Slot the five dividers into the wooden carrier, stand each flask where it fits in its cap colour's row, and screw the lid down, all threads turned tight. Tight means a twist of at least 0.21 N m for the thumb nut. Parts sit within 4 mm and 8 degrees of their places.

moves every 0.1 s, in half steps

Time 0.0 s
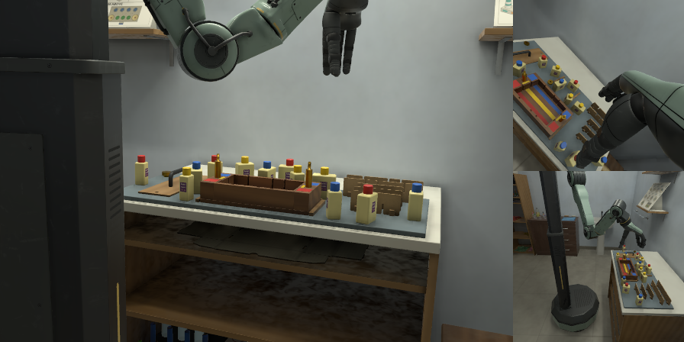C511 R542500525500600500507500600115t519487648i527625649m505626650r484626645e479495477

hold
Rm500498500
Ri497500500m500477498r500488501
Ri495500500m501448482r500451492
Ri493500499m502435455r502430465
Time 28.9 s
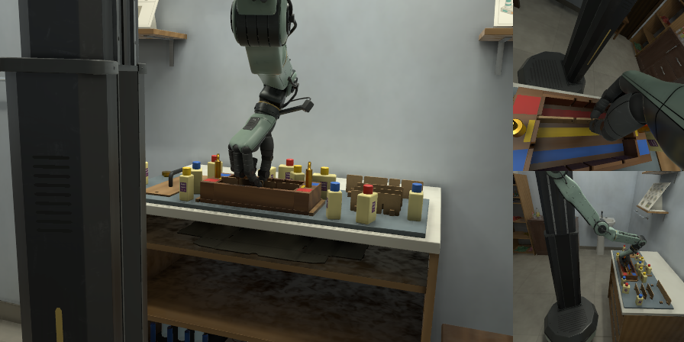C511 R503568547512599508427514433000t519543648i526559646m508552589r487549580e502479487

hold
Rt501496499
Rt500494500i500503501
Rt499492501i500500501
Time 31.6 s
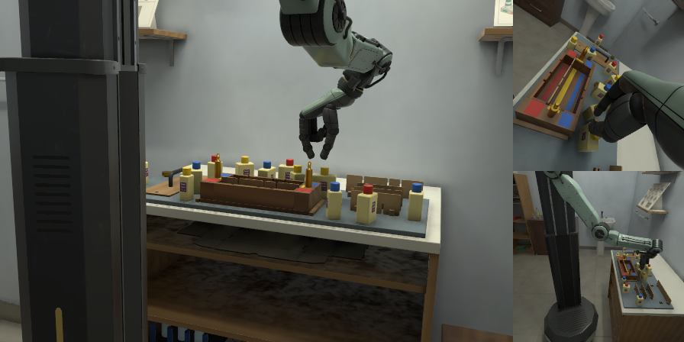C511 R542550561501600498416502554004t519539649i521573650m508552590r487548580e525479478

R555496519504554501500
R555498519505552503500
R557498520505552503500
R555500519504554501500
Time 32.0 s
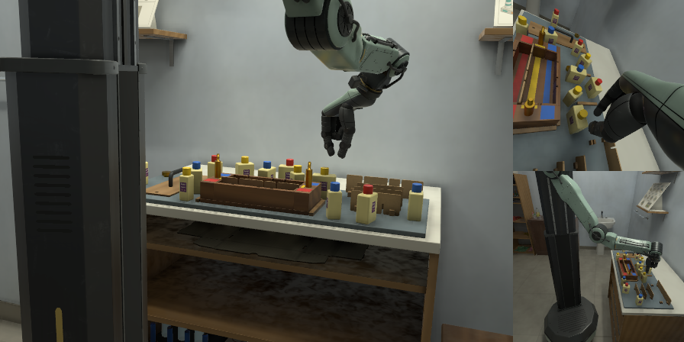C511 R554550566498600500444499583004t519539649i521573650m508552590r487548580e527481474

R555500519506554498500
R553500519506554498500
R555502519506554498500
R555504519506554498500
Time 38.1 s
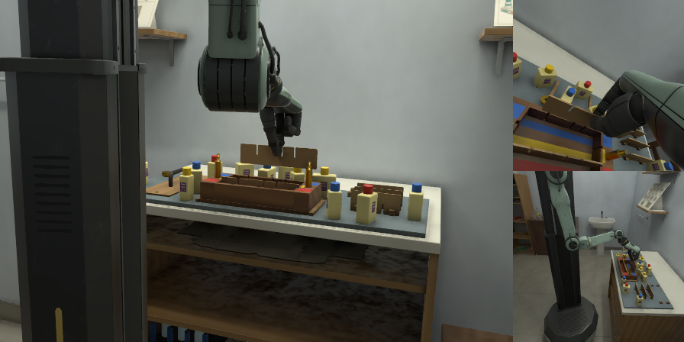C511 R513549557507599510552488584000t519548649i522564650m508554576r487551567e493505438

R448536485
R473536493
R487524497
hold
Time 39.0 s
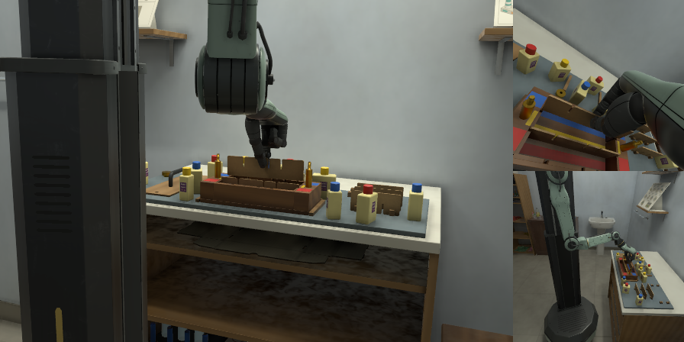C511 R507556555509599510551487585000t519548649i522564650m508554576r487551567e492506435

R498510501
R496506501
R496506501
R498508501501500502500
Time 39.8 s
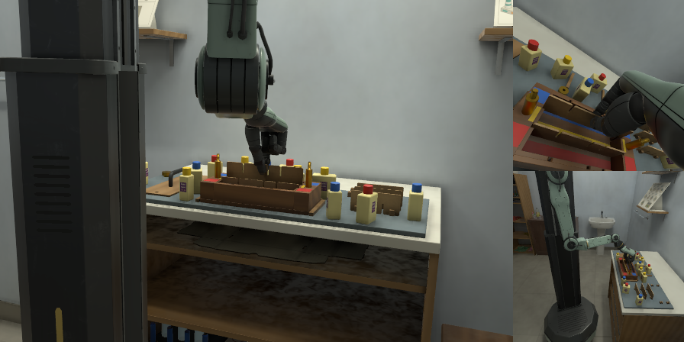C511 R507560555507599511551487585000t519548649i522564650m508554576r487551567e492506435

hold
hold
hold
R500514500
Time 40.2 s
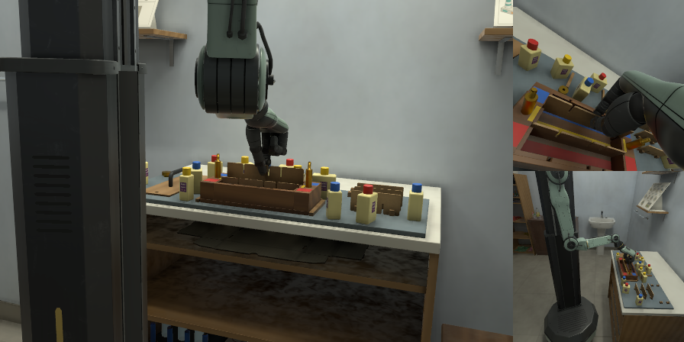C511 R507561555507599511551487585000t519548649i522564650m508554576r487551567e492506435

R500528500
R500528500
R500524500
R499520498
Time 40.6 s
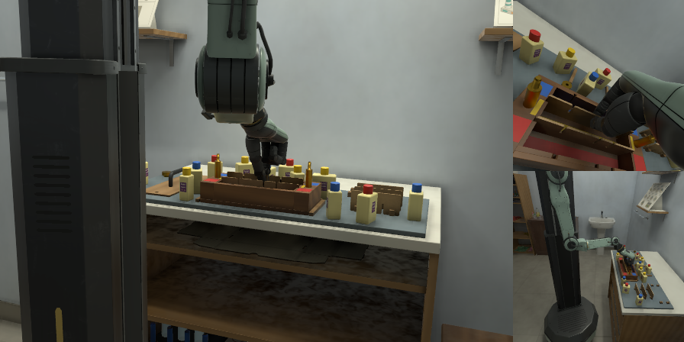C511 R507567555507599511551488585000t519548649i522564650m508554576r487551567e492506435

R499516498
hold
R500502500
hold
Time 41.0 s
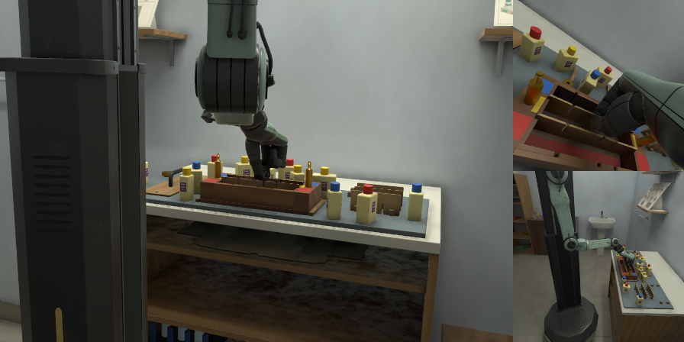C511 R507568555507599511551487585000t519548649i522564650m508554576r487551567e492506435

hold
Rt501506498i501493498
Rt500501500i500499500
Rt500499500i500501500
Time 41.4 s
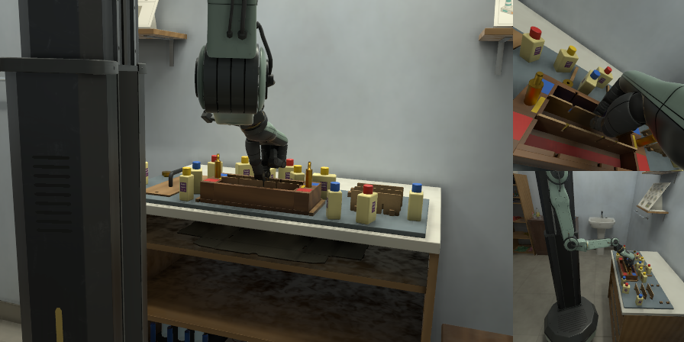C511 R507568555507599511551487585000t519547649i522565651m508554576r487551567e492506435

Rt500499500
Rt500499500i500501500
Rt500499500i500501500
Rt500495499i499505499m500500501r500500501
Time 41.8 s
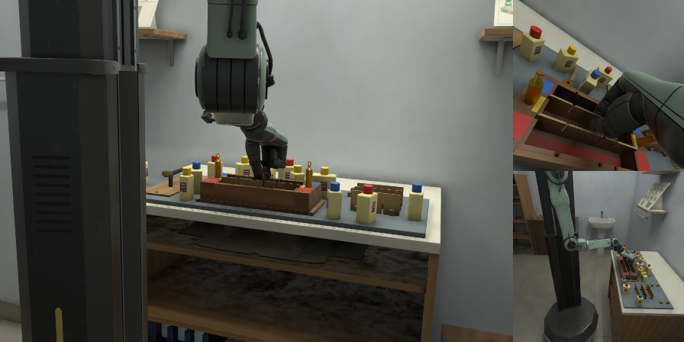C511 R507568555507599511551487585000t519545649i522566651m508554576r487551567e492506435

Rt501492500i499508499m500500502r500498506
Rt501494500i499506500m500498508
Rm500499505r500499506
Rm500499508r500499507
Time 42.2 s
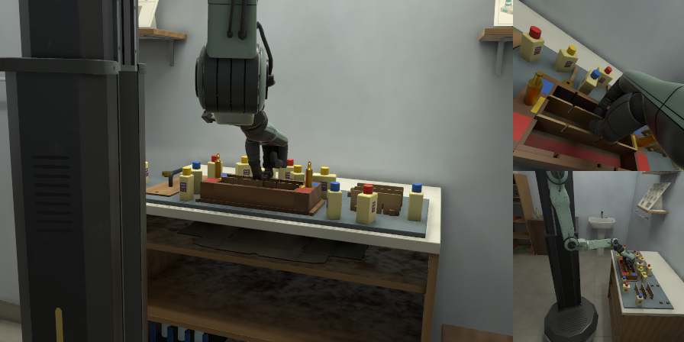C511 R507568555507599511551488585002t520542648i521573650m508553582r487549574e492506435

Rt500496501m500500506
R499488498m500500506r500499504
R499466498
R516450500t500499500m500500502r500500501
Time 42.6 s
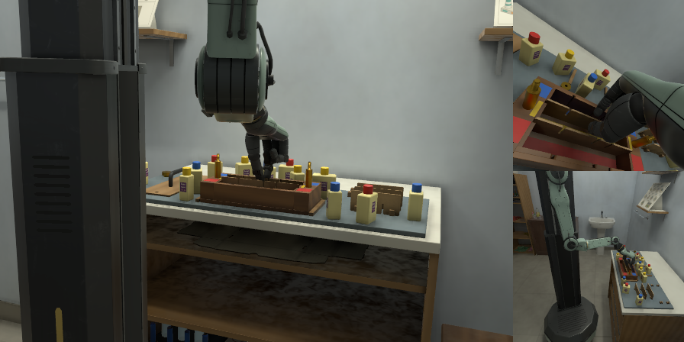C511 R508563555507599511551487585006t519538649i521573650m508553588r487548579e492506435

R549452499t500501500
R583464501
R608474502
R620484501
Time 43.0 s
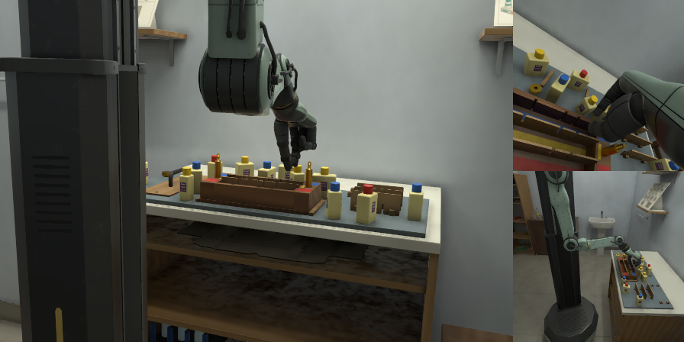C511 R527556555506599511551488585004t519539649i521573650m508552589r487548580e494506436

R623490503
R620496501499502498500
R622498501499502498500
R620504499
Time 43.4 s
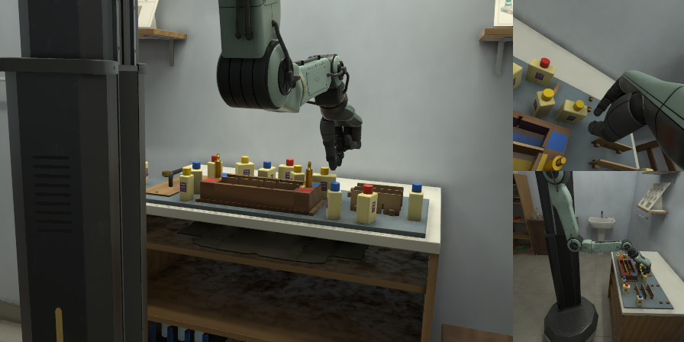C511 R555555555506599510551488585004t519539649i521573650m508552589r487548580e501504443

R618506500
R606510501
R589514499
R562520500
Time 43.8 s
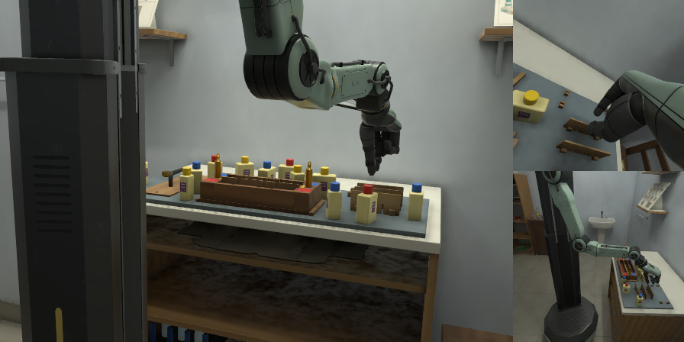C511 R577558555506599510552488585004t519539649i521573650m508552589r487548580e511501451

R535526501500502500500
R515522500
R504510499
R499502498499500498500
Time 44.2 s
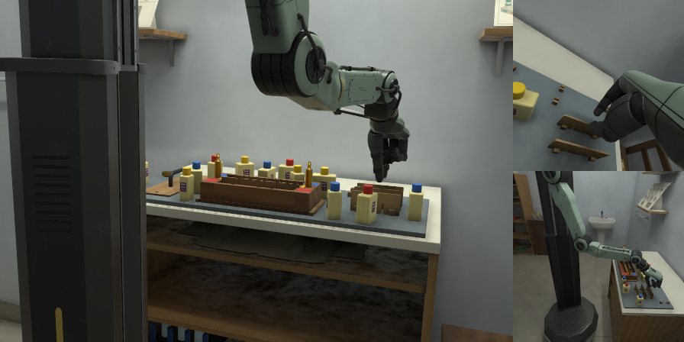C511 R580562555506599510552489585004t519539649i521573650m508552589r487548580e514500453

hold
hold
R498510501
R500522500
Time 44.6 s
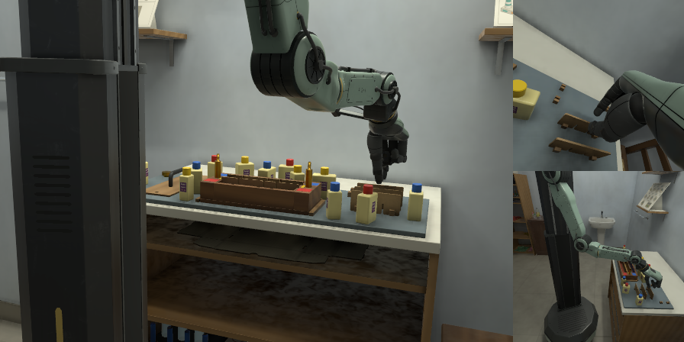C511 R580563555506599510552489585004t519539649i521573650m508552589r487548580e513500453

R500530500
R500530500
R500524500
R500516500
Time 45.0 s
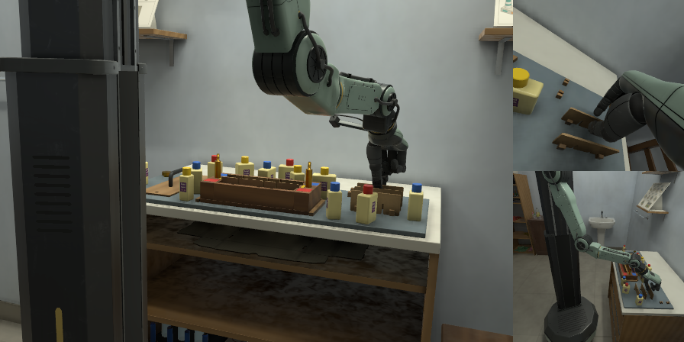C511 R580569555506599509552489585004t519539649i521573650m508552589r487548580e514499454

R500508500
hold
R500500500
hold
Rt500503500i500498500
Rt500506500i501494500
hold
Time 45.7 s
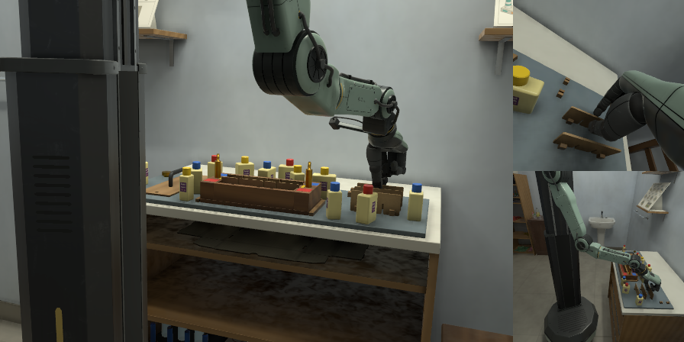C511 R580570555506599510552489585001t520542649i521571651m508552589r487548580e514499454

Rt500506500i501494500
Rt500505500i501494500
Rt500505500
Rt500503498i500496498
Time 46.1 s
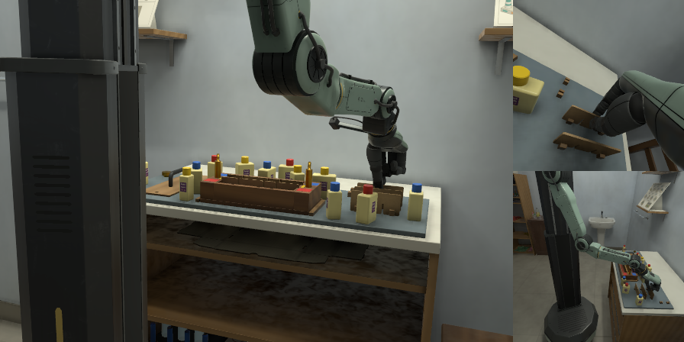C511 R580570555506599510552489585000t520546650i522566651m508552589r487548580e514499454

Rt501508496i501492496m500500497r500500497
Rt501513495i502488495m500500496r500500496
hold
R500496500m500500496r500500497
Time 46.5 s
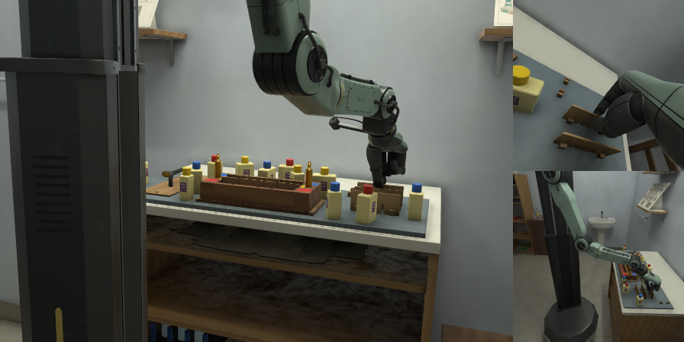C511 R580570555506599510552489585000t519548648i522565650m508552586r487548576e514499454

R500476500t502511496m500500496r500500497
R496456499500496500500m500500496r500500497
R473452499500482500500m500500496r500500497
R448456497500468500500m500500496r500501497
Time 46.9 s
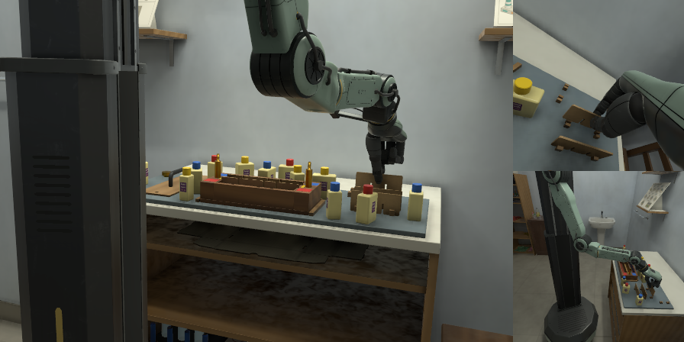C511 R578562555506599510547488588000t520548648i522565650m508553581r487549573e513500452

R430464494500456500500
R422472494501450502500m500501497r500501497
R416478493499446502500
R416480495499446502500
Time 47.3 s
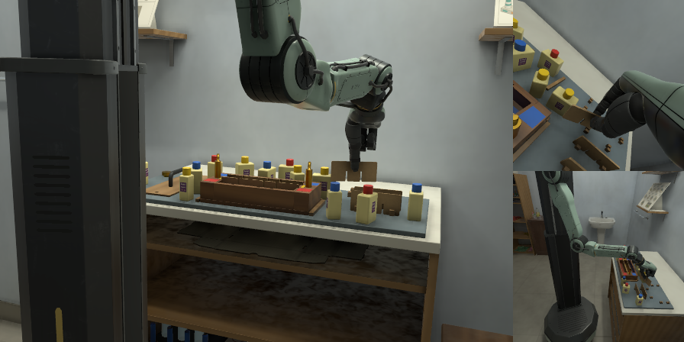C511 R560555554503599511512488599000t520548648i522565650m508553577r487550569e509502448

R416484495499446502500m500501499r500502498
R416486495501444502500
R416488493501444502500
R416490493499446502500
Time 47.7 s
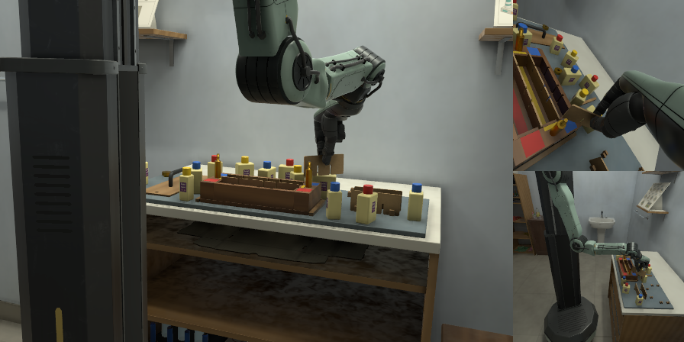C511 R542552553498599512471488595000t520548648i522565650m508554576r487552567e508502448

R416492495499446502500
R417492497499446502500
R418496495499448502500
R422498496499450502500
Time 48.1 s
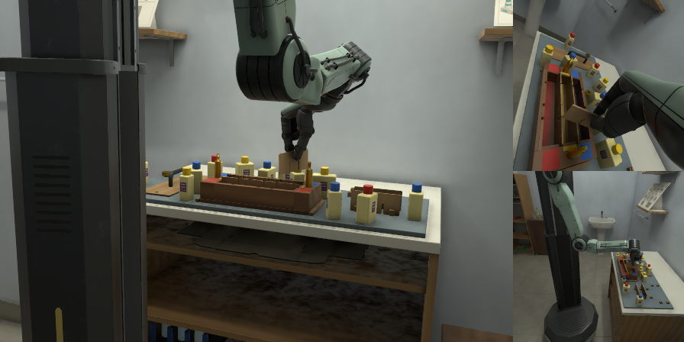C511 R523550552494599509436489576000t520548648i522565650m508554576r487552567e507501452

R431502496499456502500
R443506496499464502500
R458510499499472502500
R473514499499482502500
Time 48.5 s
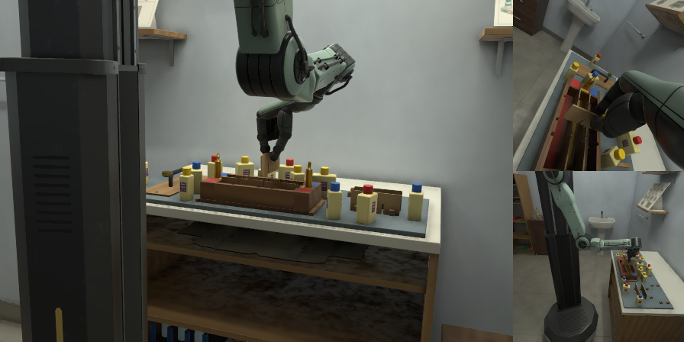C511 R510551551491599507418489555000t520548648i522565650m508554576r487552567e507500456

R485510498499492502500
R496502499500498500500
hold
R500500500
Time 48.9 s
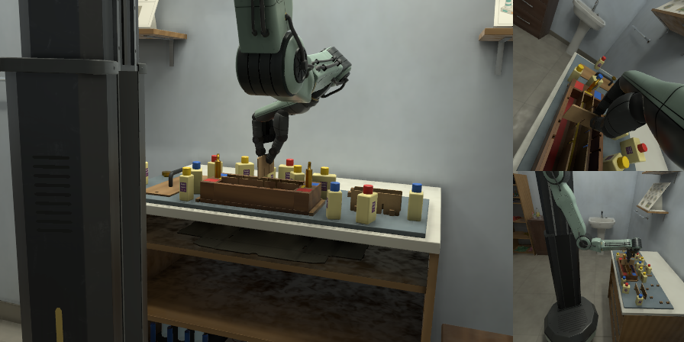C511 R508553551491599506416489552000t520548648i522565650m508554576r487552567e507500457

R500502500501500502500
R503506497509498504500
R507512494516496506500
R506518492512496505500
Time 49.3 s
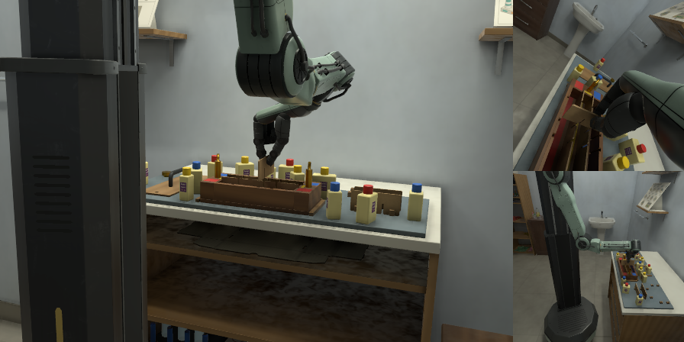C511 R509554550488599512415483550000t520548648i522565650m508554576r487552567e507500455

R503520495
R499514496
R497508497
R500508500496500501500
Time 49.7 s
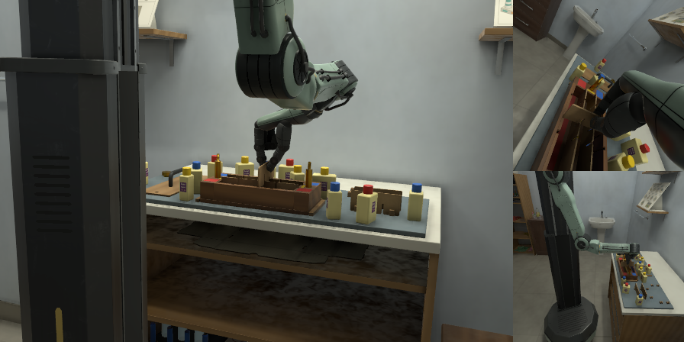C511 R509557550487598514415482549000t520548648i522565650m508554576r487552567e507501454

R501510504492500502500
R502512506492500502500
R502512506492500502500
hold
